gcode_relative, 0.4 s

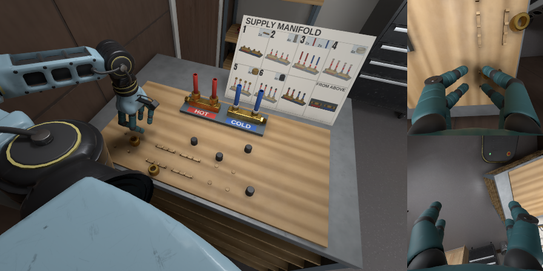R 446 -320 360, 0 0 -100, 0 100 0, 112, tips 19 -66 131, 19 66 131, -19 66 131, -19 -66 131. L 261 476 95, 0 0 -100, -96 -28 -1, 23, tips 19 20 131, 19 -20 131, -19 -20 131, -19 20 131. Base. Head 44 53. Camera 105 52 565, 44 42 -80, 69 -72 0

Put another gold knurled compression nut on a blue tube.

T2 G91 G1 X-20.9 Y6.0 Z-21.7 A0.0 B0.0 C0.0 S23.7
